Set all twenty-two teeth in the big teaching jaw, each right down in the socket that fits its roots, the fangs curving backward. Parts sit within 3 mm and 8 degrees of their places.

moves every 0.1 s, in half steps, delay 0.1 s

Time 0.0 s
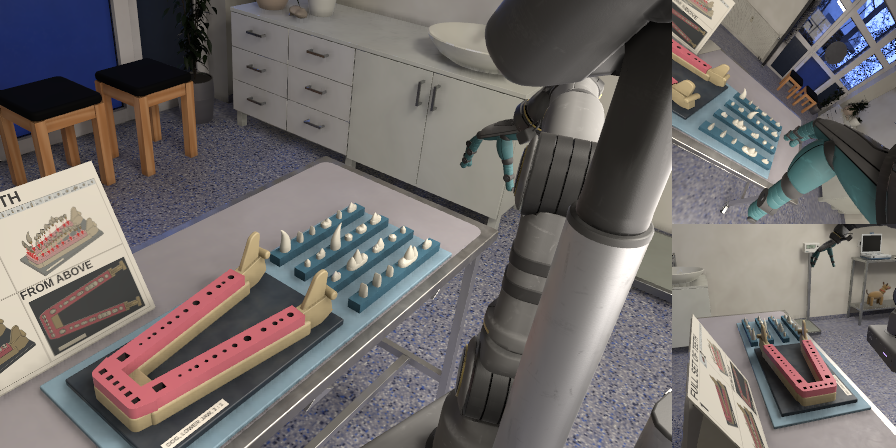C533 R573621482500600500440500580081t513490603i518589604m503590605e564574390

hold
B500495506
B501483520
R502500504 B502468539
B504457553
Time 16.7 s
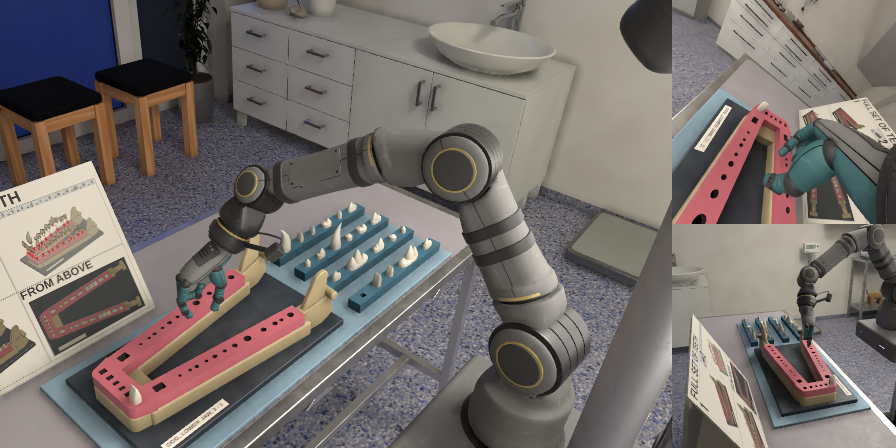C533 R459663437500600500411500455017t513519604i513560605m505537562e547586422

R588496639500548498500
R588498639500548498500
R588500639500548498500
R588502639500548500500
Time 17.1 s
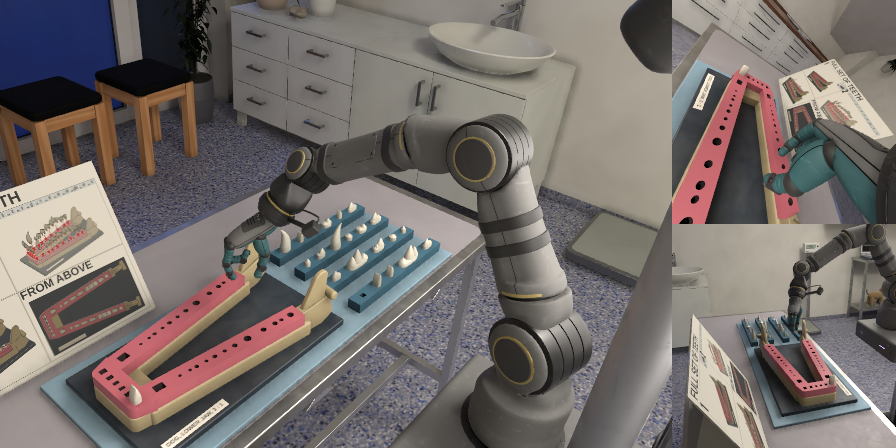C533 R473662460500600500402500481017t513519604i513560605m505537562e554583424

R588506639502548500500
R588508639502548500500
R586510639502548498500
R586514639500548500500
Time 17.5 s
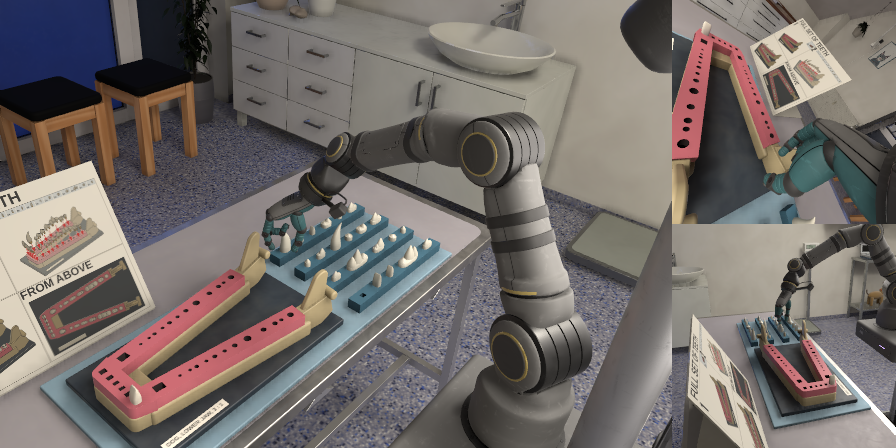C533 R488663483500600500400500509017t513519604i513560605m505537562e558584428

R586518639500548500500
R586524637500546500500
R586530635502546500500
R585538633502546500500
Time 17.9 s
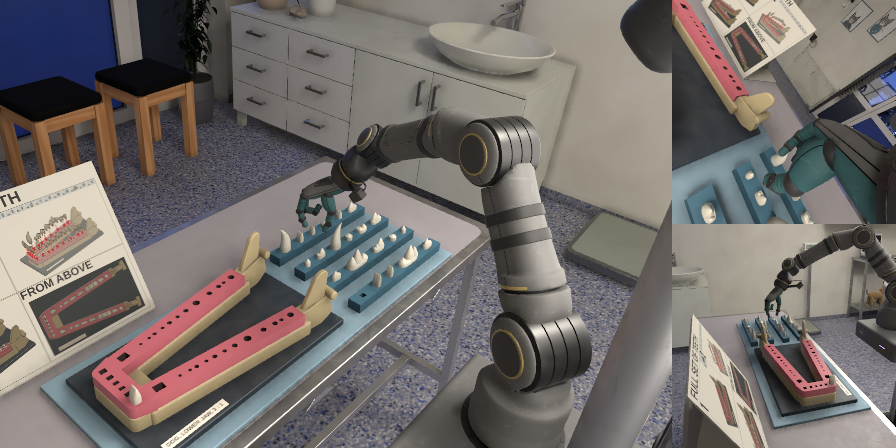C533 R502666506500600499407500536017t513519604i513560605m505537562e560588435

R578550624502544500500
R571560611502538500500
R549566581502528500500
R532562551502518500500
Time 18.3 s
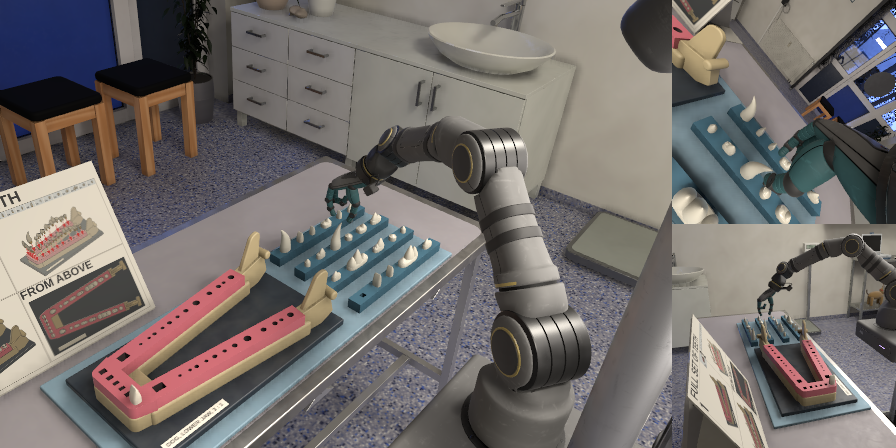C533 R516673527500600500418500557017t513519604i513560605m505537562e560597445

R513542525
hold
hold
hold
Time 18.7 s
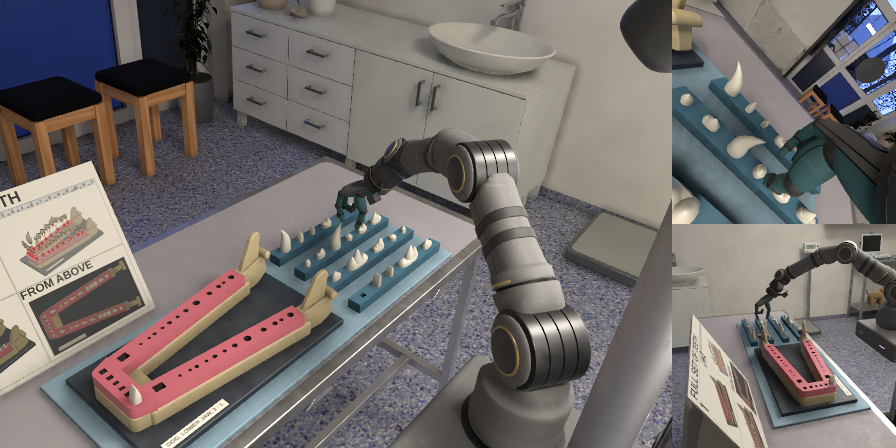C533 R520681533500600500423500564017t513519604i513560605m505537562e560603450

hold
hold
R500500498
R498500496
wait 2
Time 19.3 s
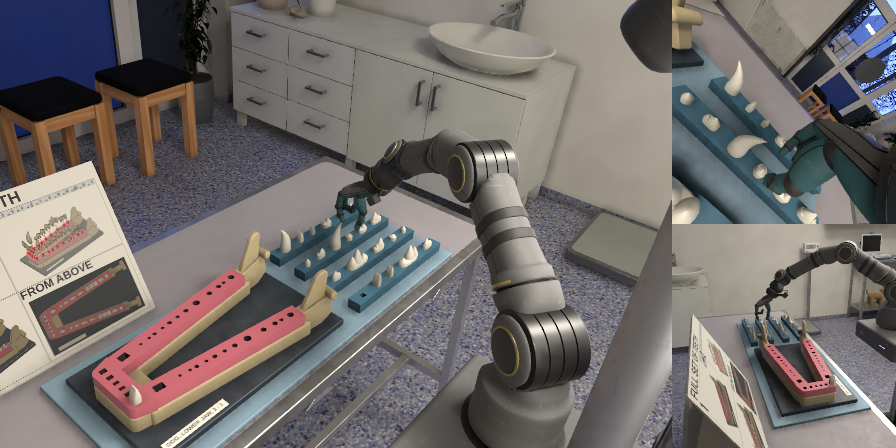C533 R520681533500600501423500564017t513519604i513560605m505537562e561603450

hold
hold
R502518500498502500500
R504536500
R504546500
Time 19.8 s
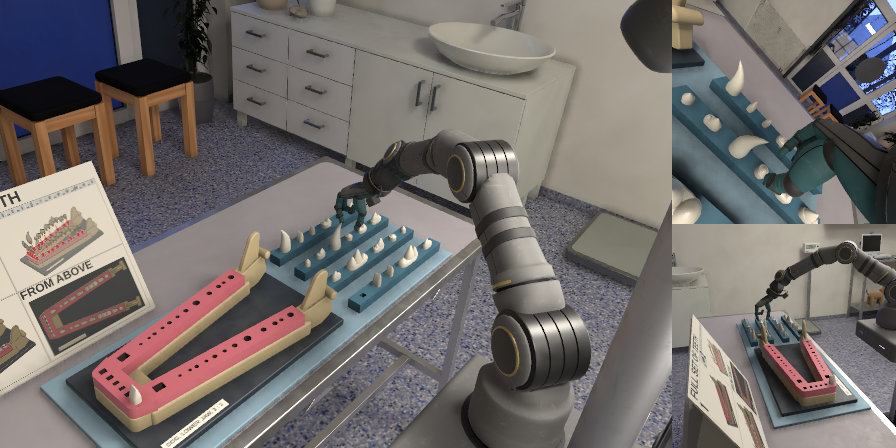C533 R520683533500600500423500564017t513519604i513560605m505537562e560603450

R502542500t500503500i500498500
R500530500t500505500i500496500
R500518500
Rt500505500i500496500
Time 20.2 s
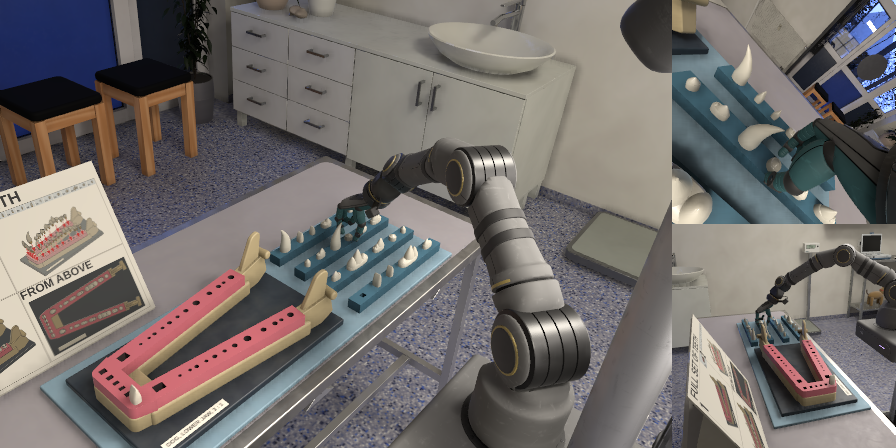C533 R520689533500600500423500564013t513522605i513558605m505537562e561606452

Rt500504500i500496500
Rt500504500i500496500
R500500500t500504500i500496500
Rt500501500i500499500
Rt500505498i500495498m500500499
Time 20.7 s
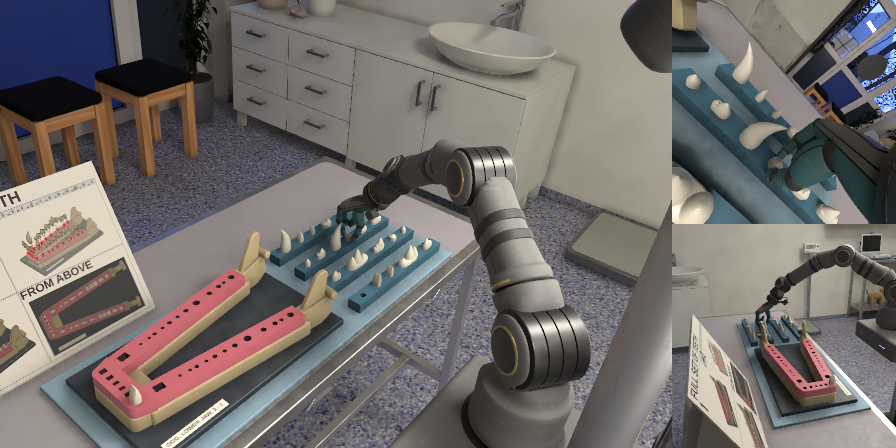C533 R520690533500600500423500564007t513526605i513554606m505537562e561607452

Rt500506498i501493498m500500497
Rt500508498i501492498
Rt500507498m500500497
R500500500m500500497
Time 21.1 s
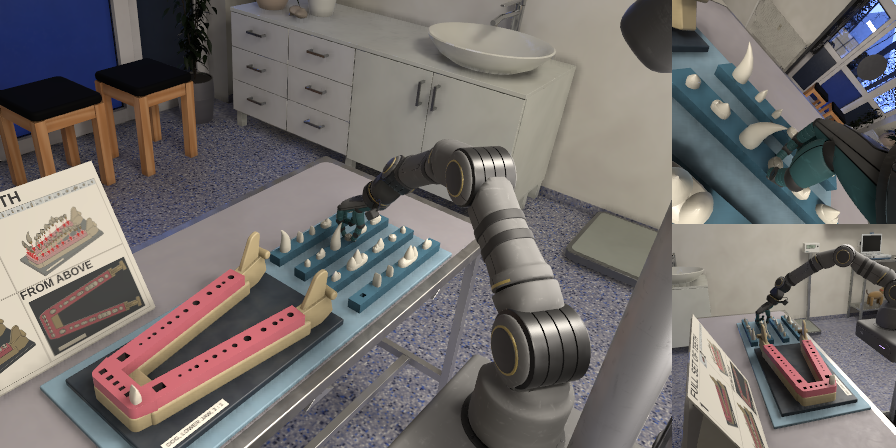C533 R520690533500600500423500564006t513527604i513553605m505537559e561607452

R500490500
R500472500m500500497
R498442498e492474481
R496414496e489462473
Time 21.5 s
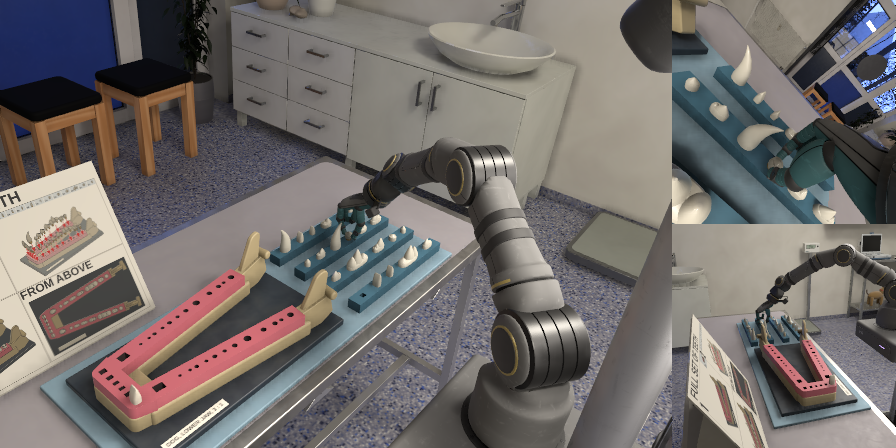C533 R520688533500600500424500564006t513527604i513554605m506537556e561606452

R484388484
R466374468500498500500
R442372446500496500500
R421384426500494500500
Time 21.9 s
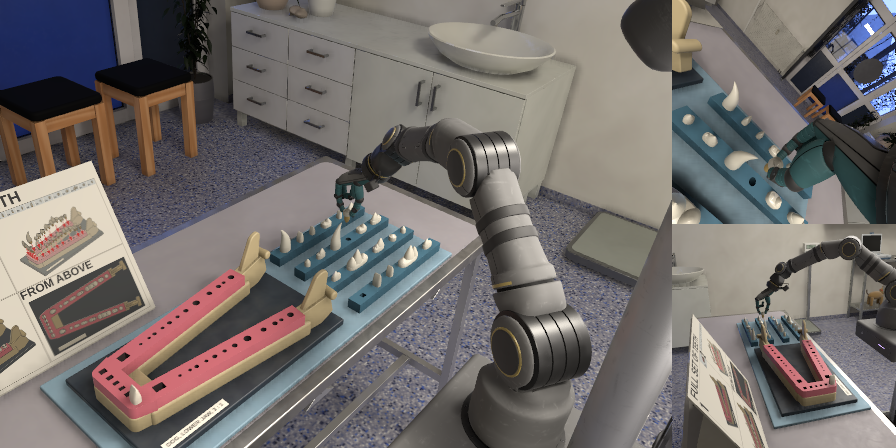C533 R517670530500600500423500564006t513527604i513553605m506537555e559598446

R406400412500494500500
R394420403500494500500
R388438396498492500500
R383456392498492500500
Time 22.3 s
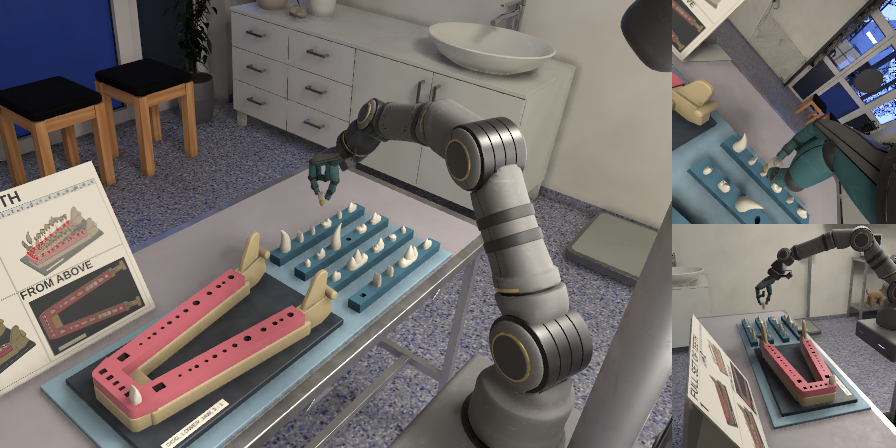C533 R501654516500600500421500561006t513527604i513553605m506537555e555589434

R381472391498492500500
R381490389500492500500
R381512391500492500500
R385536392500492500500
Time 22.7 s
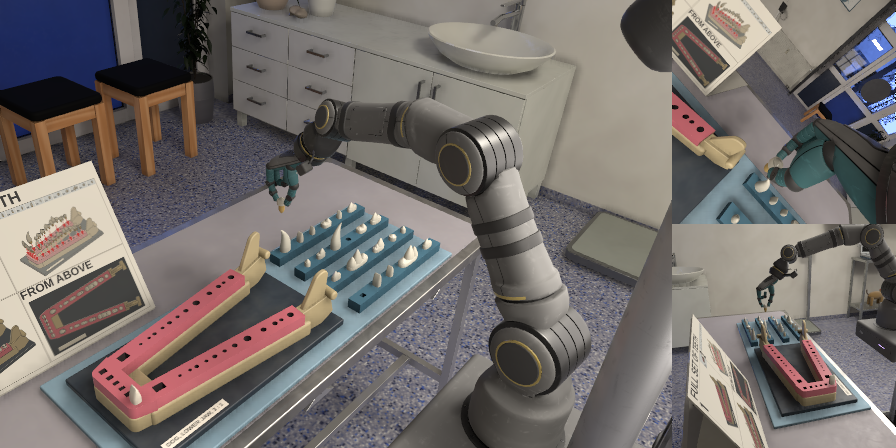C533 R481650498500600500418500558006t513527604i513553605m506537555e551585425

R397564405
R415592421500494500500
R439600444
R466592468
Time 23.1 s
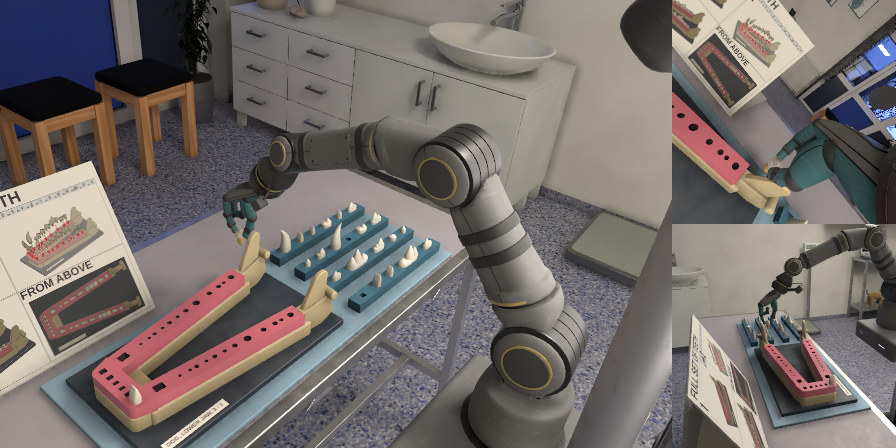C533 R465660482500600500416500555006t513527604i513553605m506537555e543587420

R484566486
R495538494
hold
R502504500
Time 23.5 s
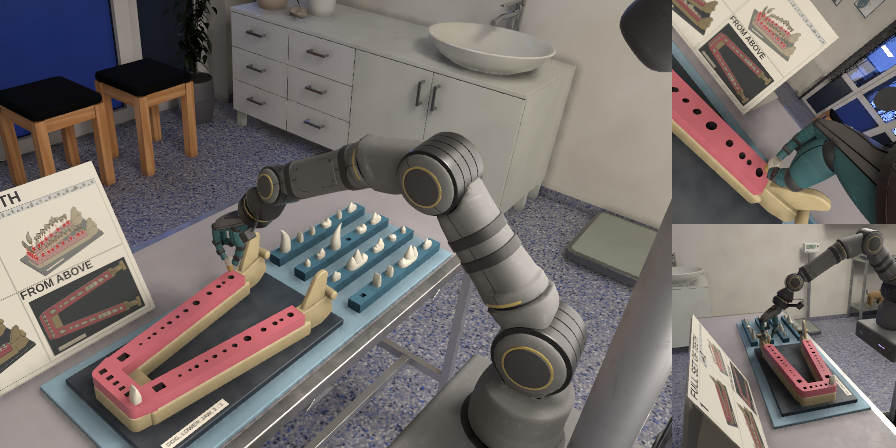C533 R461671479500600500416500554006t513527604i513553605m506537555e539590421

Rt502507498m500500499
hold
hold
hold
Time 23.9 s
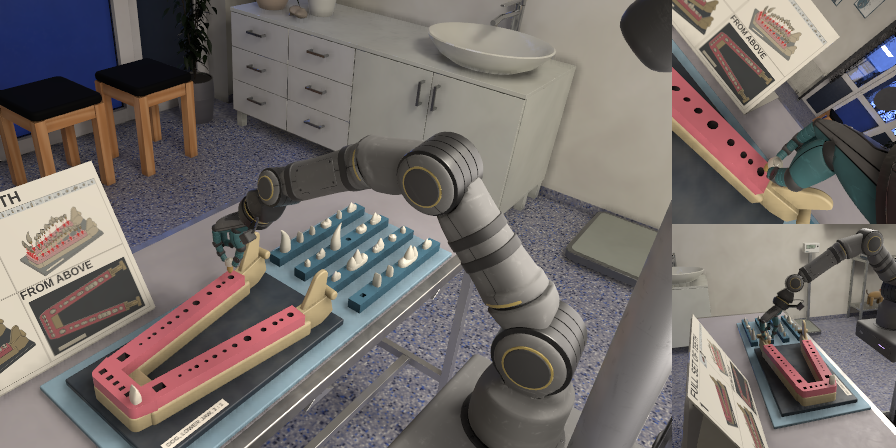C533 R462671479500600500416500554006t513527604i513553605m506537554e539590422

hold
hold
R502500504
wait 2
R500498500
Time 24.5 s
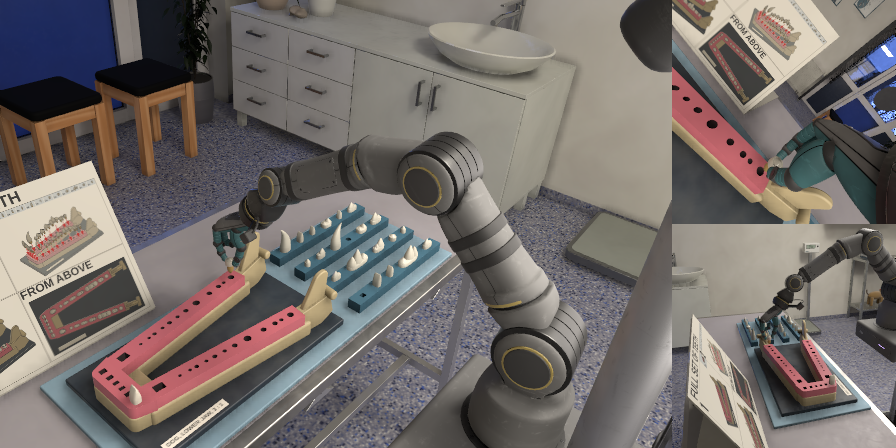C533 R462671480500600500416500554006t514527604i513553605m506537554e539590422

hold
hold
R500504500
R502508500
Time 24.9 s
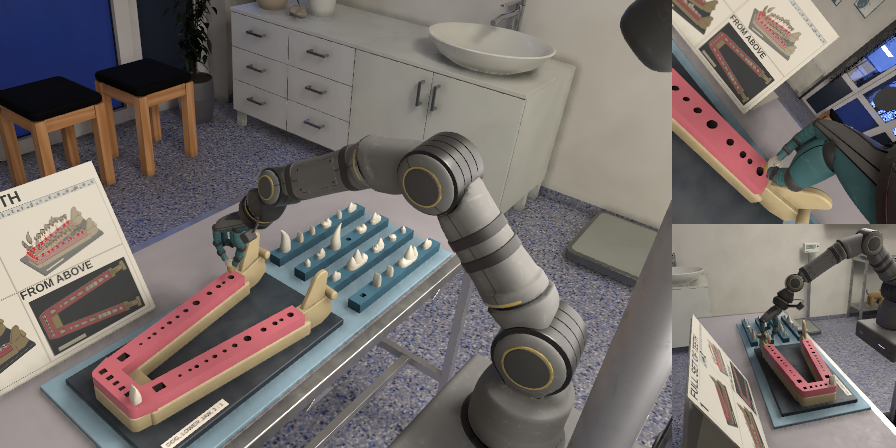C533 R462671480500600500416500554006t514527604i513553605m506537554e539590422

R502512500
R502514500
R500514500
R500514502
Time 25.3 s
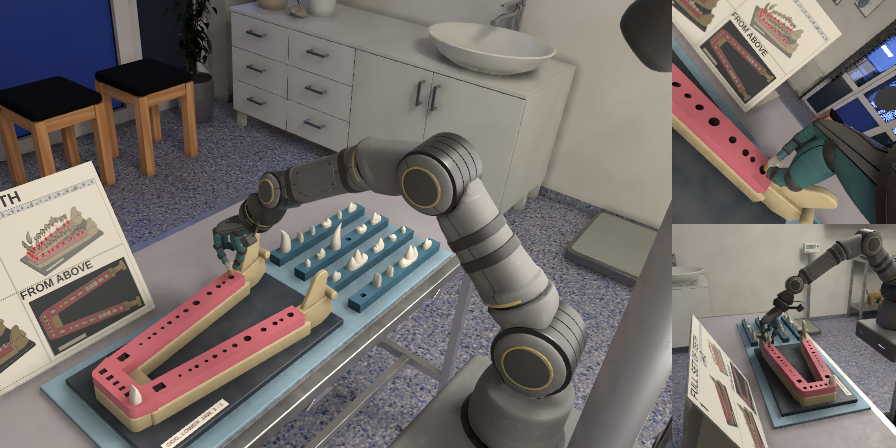C533 R462673479500600500416500554006t514527604i513553605m506537554e538591422

R500514502
R500514502
R500514500
R500514500t500506499
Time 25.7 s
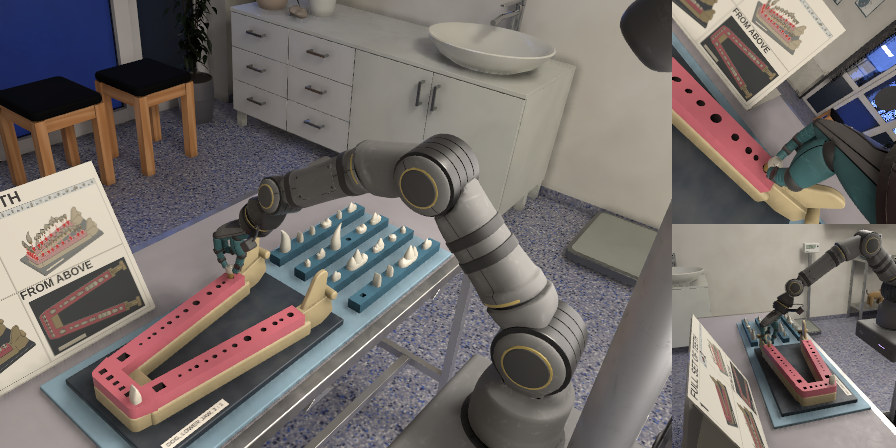C533 R462676480500600500416500554006t514527604i513553605m506537554e538592423

R500514500
R502514502
R502512502
hold
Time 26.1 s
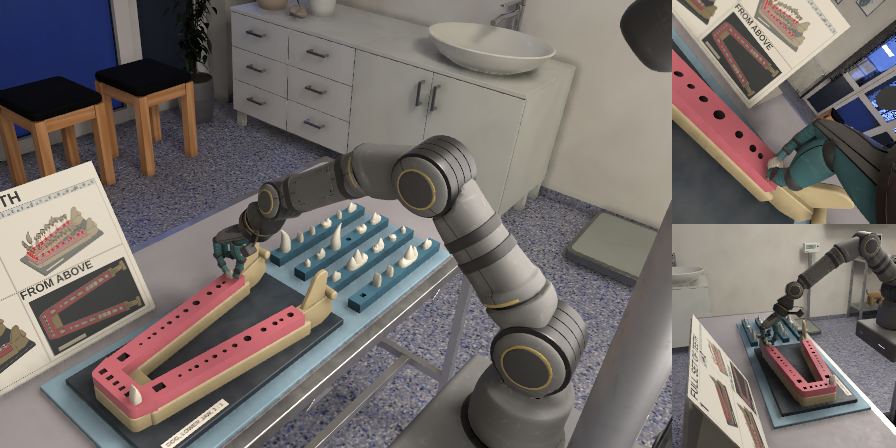C533 R462678479500600500416500554006t513527605i513553605m506537554e537592423

hold
R500500500
hold
hold
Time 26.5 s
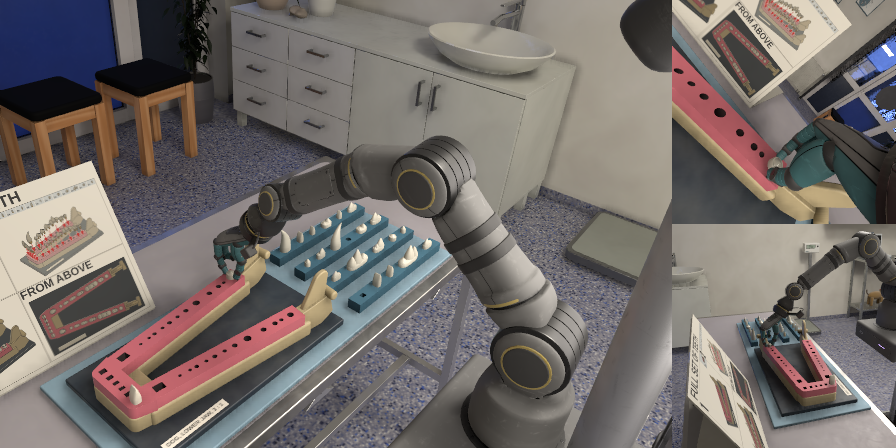C533 R462679479500600500416500554006t513527605i513553605m506537554e537593424

Rt500505499i500496499
R500496502t500501500i500499500
Rt500499500i500501500
Rt500499500i500501500
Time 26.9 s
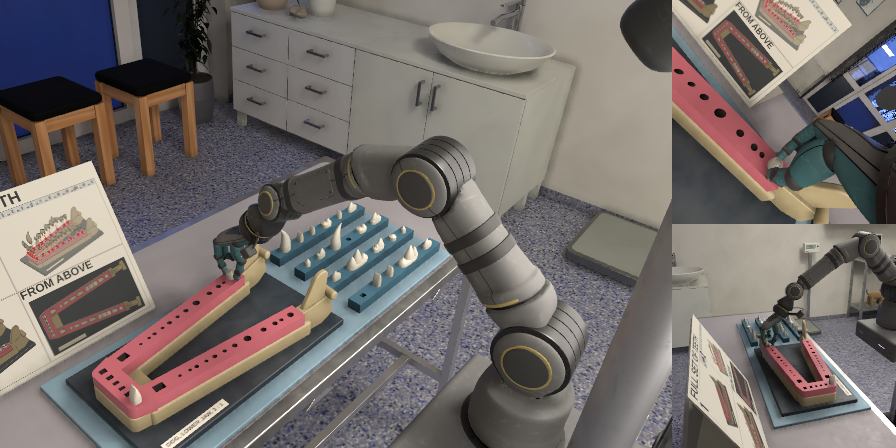C533 R462679479500600500416500554007t513526605i513554605m506537554e537593424

R500496500t500498500i500502500
R502492500t500497500i500503500
R502476500t500493500i500506500m500500502
R504456502i500504500m500500505
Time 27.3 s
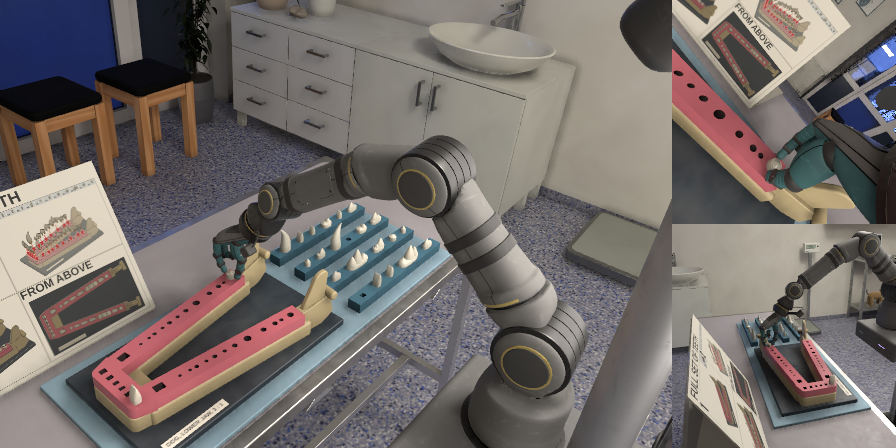C533 R462678479500600500416500554011t513523605i513556605m506537554e537593424

R511426509
R524406517m500500505
R557402540500502502500m500500504
R592416564500504500500e558466499
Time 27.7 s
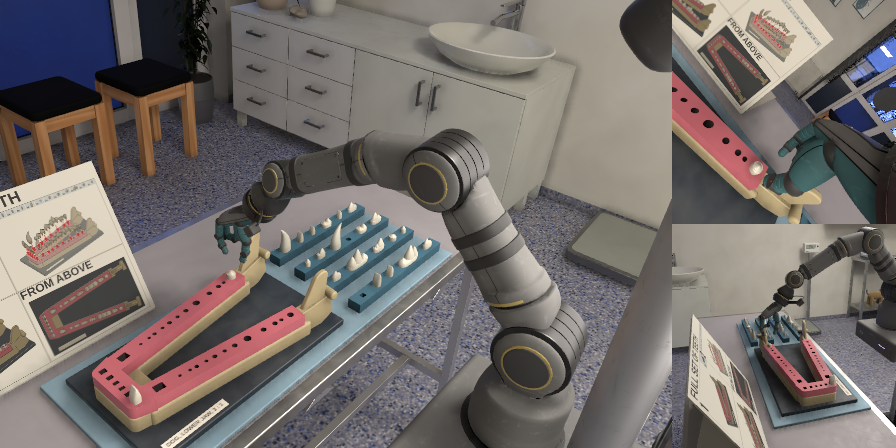C533 R464666481500600500416500554018t512518605i513560605m506537560e540589421

R622444583498504500500e562472511
R635472591498506500500
R640498595
R642514597500506500500t500501500
